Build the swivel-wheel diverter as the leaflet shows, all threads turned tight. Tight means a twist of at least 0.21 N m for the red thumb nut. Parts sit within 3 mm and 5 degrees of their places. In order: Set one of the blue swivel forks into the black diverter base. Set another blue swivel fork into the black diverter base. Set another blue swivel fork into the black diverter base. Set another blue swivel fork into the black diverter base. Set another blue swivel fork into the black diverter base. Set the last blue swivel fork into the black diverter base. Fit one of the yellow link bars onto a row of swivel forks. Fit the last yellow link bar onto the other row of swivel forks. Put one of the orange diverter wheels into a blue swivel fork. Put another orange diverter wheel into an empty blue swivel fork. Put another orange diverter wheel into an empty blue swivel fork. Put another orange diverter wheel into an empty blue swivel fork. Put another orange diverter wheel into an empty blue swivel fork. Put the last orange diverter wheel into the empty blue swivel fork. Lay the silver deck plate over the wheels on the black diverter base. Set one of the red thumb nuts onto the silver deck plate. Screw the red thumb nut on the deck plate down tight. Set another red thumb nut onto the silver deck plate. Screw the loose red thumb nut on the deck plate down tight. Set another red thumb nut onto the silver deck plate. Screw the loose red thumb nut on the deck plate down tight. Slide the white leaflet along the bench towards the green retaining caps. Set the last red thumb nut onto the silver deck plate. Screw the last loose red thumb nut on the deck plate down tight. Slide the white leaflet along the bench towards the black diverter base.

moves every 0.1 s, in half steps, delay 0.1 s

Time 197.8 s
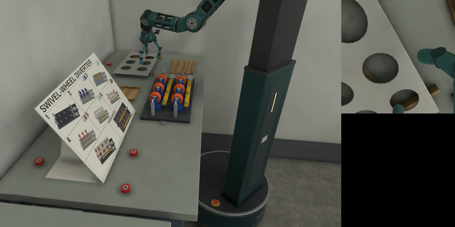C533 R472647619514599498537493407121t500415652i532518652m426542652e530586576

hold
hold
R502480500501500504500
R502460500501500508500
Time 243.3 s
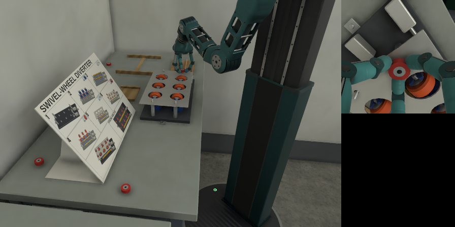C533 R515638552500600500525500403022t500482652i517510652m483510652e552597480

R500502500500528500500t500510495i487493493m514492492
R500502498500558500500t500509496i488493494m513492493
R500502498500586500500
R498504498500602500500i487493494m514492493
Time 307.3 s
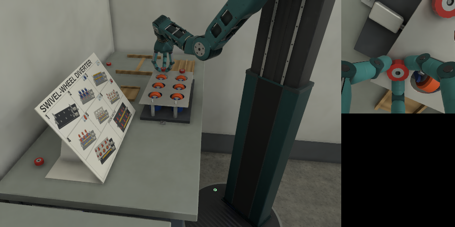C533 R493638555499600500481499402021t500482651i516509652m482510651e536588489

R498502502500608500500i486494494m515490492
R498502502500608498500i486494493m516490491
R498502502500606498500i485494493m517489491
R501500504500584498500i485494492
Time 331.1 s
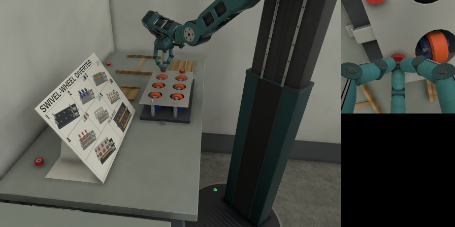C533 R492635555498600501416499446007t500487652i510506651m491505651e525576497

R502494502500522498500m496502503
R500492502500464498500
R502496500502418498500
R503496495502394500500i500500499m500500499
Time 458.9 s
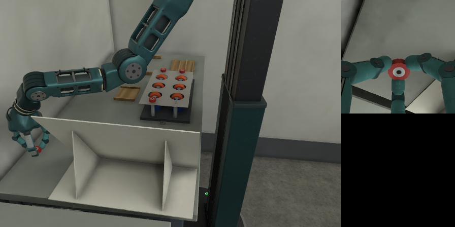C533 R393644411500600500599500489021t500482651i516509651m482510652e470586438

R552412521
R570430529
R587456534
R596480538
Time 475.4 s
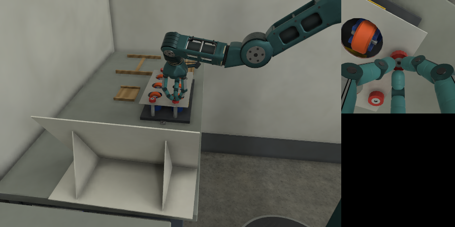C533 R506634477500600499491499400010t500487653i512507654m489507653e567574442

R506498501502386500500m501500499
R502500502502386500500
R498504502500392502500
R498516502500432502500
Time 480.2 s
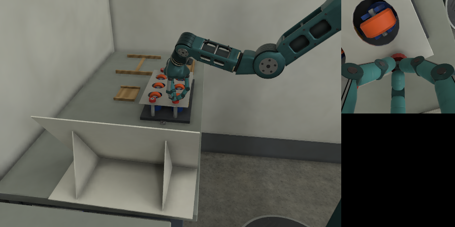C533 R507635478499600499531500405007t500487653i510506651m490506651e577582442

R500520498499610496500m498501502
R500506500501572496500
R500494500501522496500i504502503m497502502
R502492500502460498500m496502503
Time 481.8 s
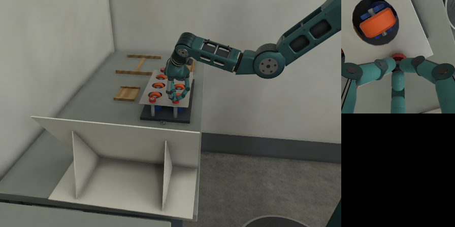C533 R507635478499600499532499405008t500487652i510506651m490506651e577582442

R500520500502610498500m499501502
R500508500502572498500
R500494500502522498500t500500501i502501503
R500494500500462498500i503502503
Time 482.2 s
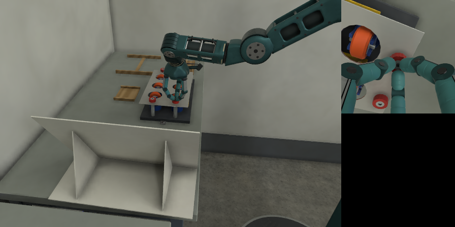C533 R507635477499600500471500404007t500487652i510506652m490506652e565571443

R502496500500414498500m499501501
R506496501500392500500t500500499i501500500
R506498501502386500500m500500499
R502500502502418502500i499499499
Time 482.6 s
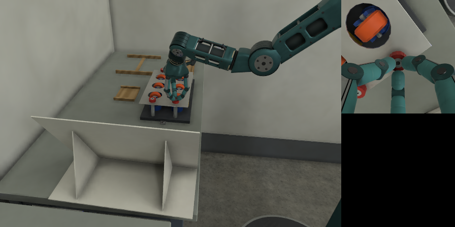C533 R507634477500600499531499405010t500487653i512507654m488507653e573580442

hold
R498500502500494500500
hold
hold
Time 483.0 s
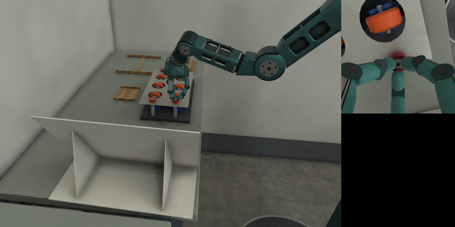C533 R507634478500600500555500416009t500487652i512507653m489506652e579584442

R502500500
hold
hold
R498500500500496500500
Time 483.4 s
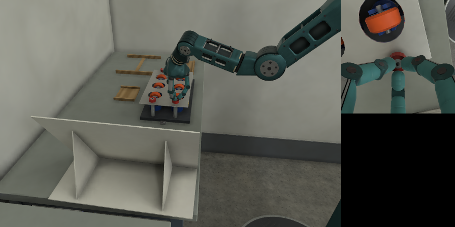C533 R507634478500600500554500416009t500487652i511507653m489507652e579584442

R498500500500486500500
R500500500500458500500
R500502500500436500500
R500514502500450500500
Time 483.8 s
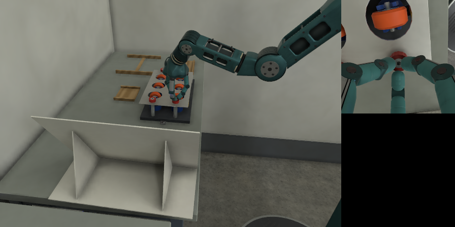C533 R507634477500600500570500429009t500487652i511507653m489507652e580585442

R500526502500488502500
R502524500500544500500
R500524498498588498500
R498524498498612498500m500500501
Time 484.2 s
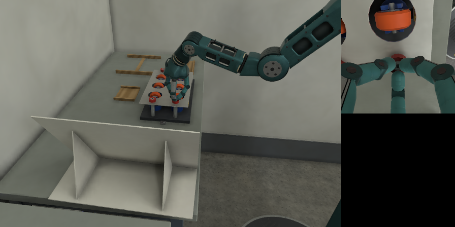C533 R507635478499600500566501425008t500487652i510505651m489506651e581585443

R498522498500618498500
R498522498500618498500i502501502m500500502
R498520500500610498500
R498508500502572498500i503502502
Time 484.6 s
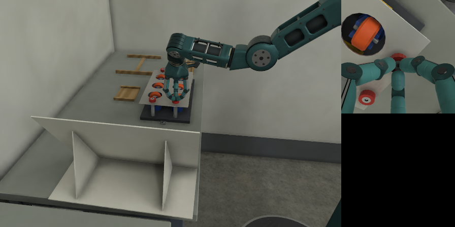C533 R507635478499600499491499400007t500487652i510506651m490506651e570576442

R500494502502522498500
R500492500500460498500i503502502m497502502
R500494500500414500500
R504498499502392500500i499500500m499500500
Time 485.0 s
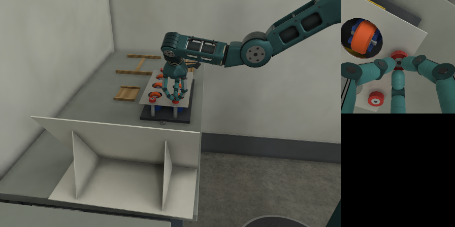C533 R506634477500600499491499400010t500487652i512507653m489506653e567573443

R506498501502386502500
R502498502500384502500
R500502502500392500500m500500499
R499516504500432500500
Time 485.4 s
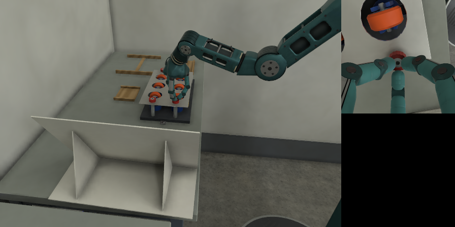C533 R507634477500600500567500426010t500487652i512507653m489507653e579584442

R500528502500482500500
R502524498500542500500
R502524498500588498500
R500524498498612498500m500500501
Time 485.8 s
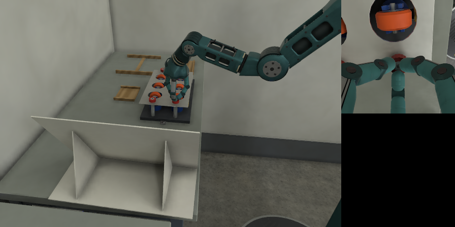C533 R507635478499600500566501425008t500487652i510506651m489506651e581585443

R498522498498618498500
R498522498500618498500m500500502
R498520498502610498500i502501502
R498508498502572498500m498501502
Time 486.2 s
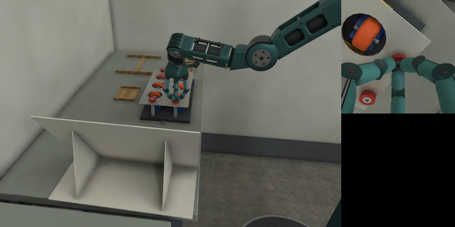C533 R507635478499600500491499400007t500487652i510506651m491505651e570576442

R500494500501522496500i502501503
R500492500500460498500i503502503m496502503
R502494500500414500500
R506498499500392500500i500500499m500500499
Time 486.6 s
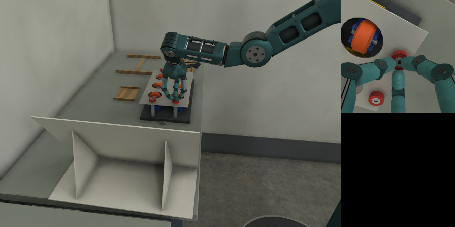C533 R506634478500600499491499400010t500487652i512507654m488507654e567573442

R506498501502386500500
R502498502502384500500i499499499
R500504502500392500500
R498516502500432502500
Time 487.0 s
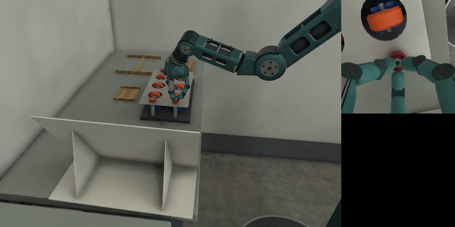C533 R507634477501600500567500426010t500487652i512507653m489506652e579584442

R500526502500482502500
R502524500500542500500
R502524498498588498500
R500524498497612496500m500500501
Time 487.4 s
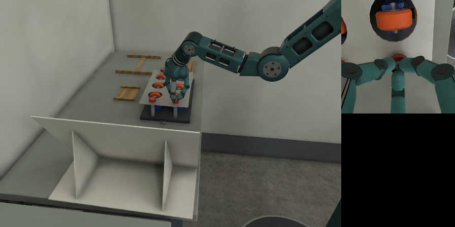C533 R507635478499600500566501425008t500487652i509505651m489506651e581585443

R498522498499618496500
R498522498500618498500i503502502m499501502
R500520500502610498500
R500506500502572498500i503502503
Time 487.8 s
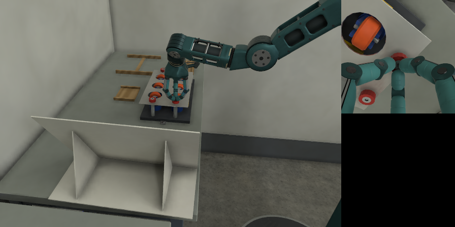C533 R507635478498600499491499400006t500487652i509505651m491505651e570576442

R500494500501522496500m497502503
R500492500500462498500i504502503m496502503
R502494500500414500500
R506496499500390500500i501500500m500500499
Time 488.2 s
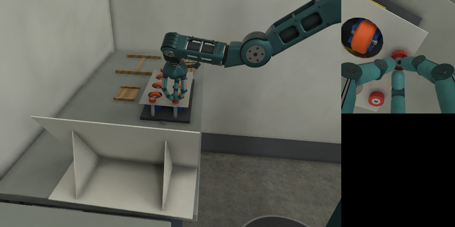C533 R506634478500600499491499400010t500487652i512507653m488507654e567573442

R506498501502386500500i500500499
R502500502502386500500i499499499
R500504502500392500500
R499516504500432502500
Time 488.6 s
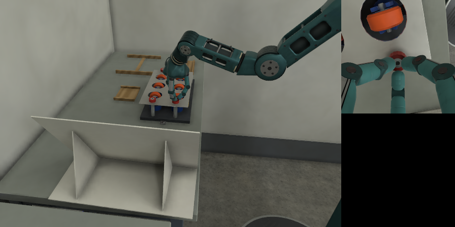C533 R507634477500600500567500426010t500487652i512507653m489507652e579584442

R500526502500482502500
R502524498500542500500
R502524498498588498500
R500524498497612496500
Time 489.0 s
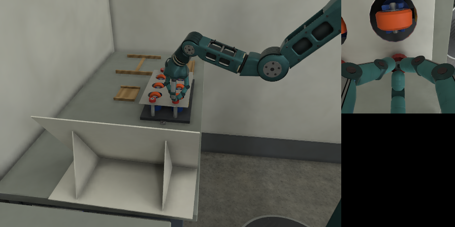C533 R507635478499600500566501425008t500487652i510506651m489506651e581585443

R500522498499618496500
R498522498499618496500m499500502
R498522498502610498500i502501502
R500520500502572498500i502501503
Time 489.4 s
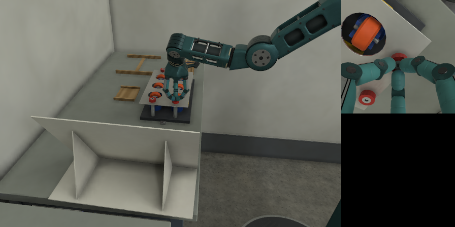C533 R507635478499600499490499400007t500487652i510506651m491505651e570576442

R502520500502530498500m497502503
Ri503502503m496502503
Ri503502503
R500520500m495503503
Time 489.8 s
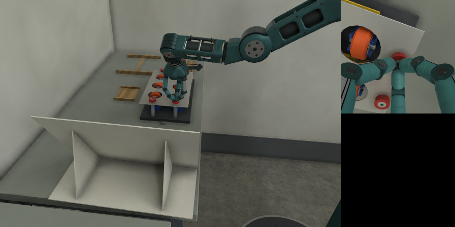C533 R507635478499600500470500405006t500487652i509505651m491505651e564570443

R500508500i504502504
R500496500500494498500m494503504
R500494500500456498500i505503503m494503503
R502496500500416498500i505503502
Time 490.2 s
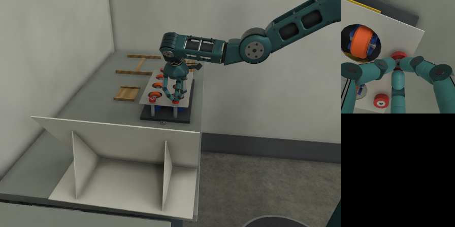C533 R506634478499600499475499403010t500487652i511506654m488507654e565571443

R506498499502396500500m501499499
R506498501502390502500m503498498
R504500501500388502500i499499499
R501504504500396500500i497498498
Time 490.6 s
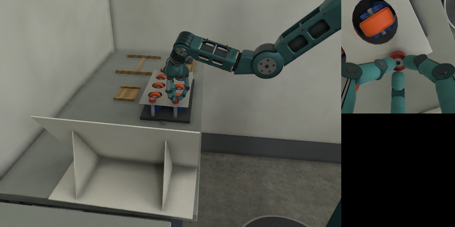C533 R507634477500600500548500412013t500487652i514508655m488507653e576582442

R499516504502434500500
R498526502500482500500
R502526498500540500500
R502526498498586498500
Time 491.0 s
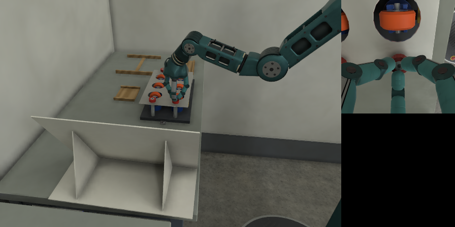C533 R507635478499600500575501434010t500487652i511507652m489507652e581586443

R500524498497608496500
R498524498499614496500
R498524498502614498500
R498520498502608498500
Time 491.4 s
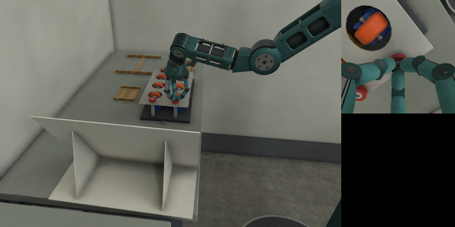C533 R507635478499600500510500400008t500487652i511506651m490506651e573579442

R498508500500570498500m498501502
R498496500500522498500
R498494500502462498500i502501502m497502502
R502494498502416500500
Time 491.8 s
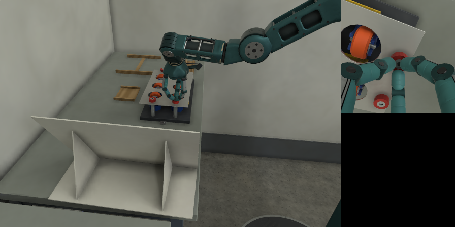C533 R506635478500600499475499403009t500487652i511506653m489506653e565571443

R506496497500396500500i500500499m499500500
R506496501500390500500i500500499m501500499
R503500504500390500500
R501504504502396502500
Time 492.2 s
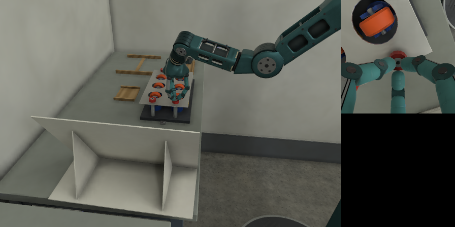C533 R507634477500600499548499412009t500487652i511507652m489507653e576582442

R498516502502434502500
R500526500500482500500
R504524497498540498500
R504524497498586498500i500500501
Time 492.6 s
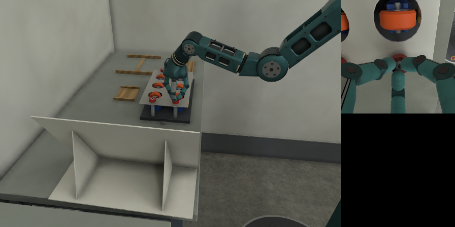C533 R506635478499600500575501434009t500487652i511506651m489506651e581586443

R502522498500608498500m499501502
R500522500500614498500
R498522500499616496500i502501503m497501503
R500520500499608496500t500501501
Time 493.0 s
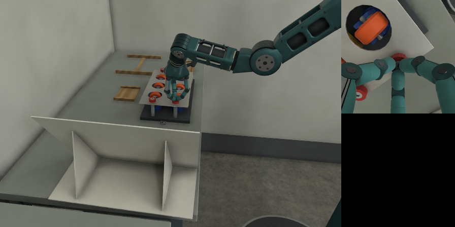C533 R507635478498600500510500400006t500487652i510506651m491505651e573580442

R500506500502570498500m496502503
R500494500502522498500i503502503m495503503
R498494500500462498500i504502503m495503503
R502496500500416498500
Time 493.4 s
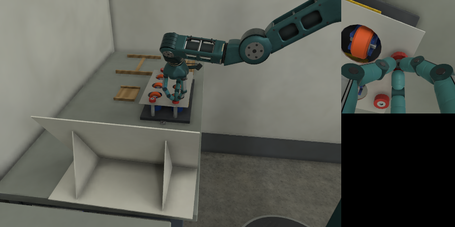C533 R506635478499600500475499403009t500488653i511506653m488507653e565571443

R506496499502394500500i501500500m501500499
R506498501502390502500
R502500502500390500500i499500499
R500504502500396500500m501499499
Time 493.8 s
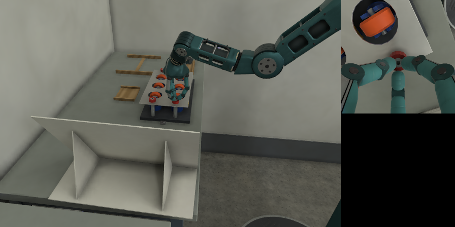C533 R507634477500600500548500412010t500488653i512507654m488507653e576582442

R498516502500434502500
R500526502500482502500
R502524498500540500500
R502524498499586496500
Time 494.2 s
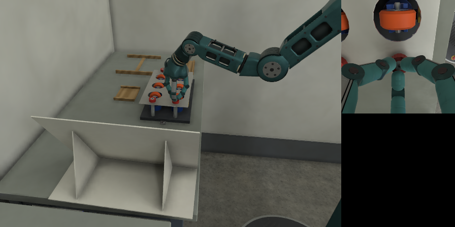C533 R506635478498600500575501434008t500488653i511506652m489506652e581586443

R500524498497608496500m500500501
R500524498498614498500t500499499
R500524498500616498500
R498520498499608496500i502501502m499501502
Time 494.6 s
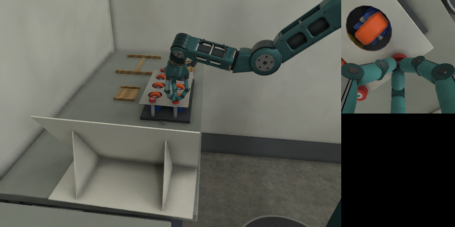C533 R507635478498600499509500400007t500488652i510506651m490506651e573580442

R500508500501568496500m498501502
R500494500502522498500i503502503
R500492500502462498500i504502503m496502503
R502494500500416498500m497502501
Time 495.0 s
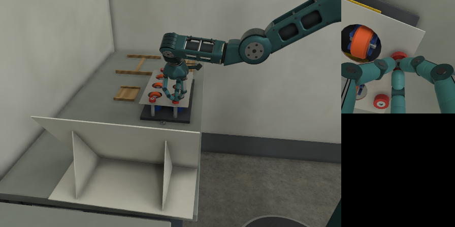C533 R506635478499600500474499403009t500487652i511506653m489506653e565571443

R506498499500394500500i500500499m500500499
R506498501500390502500
R502500502502390500500
R498504502502398500500
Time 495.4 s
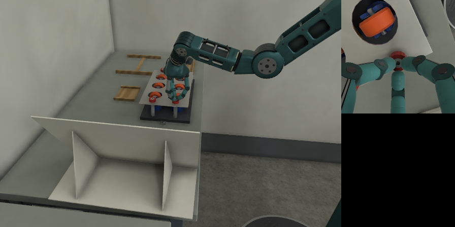C533 R507634477500600499548499412010t500487652i512507653m489507652e576582442

R498516502500434500500
R502526502500482500500
R504524499500540500500
R504524499498586498500i500500501m500500501
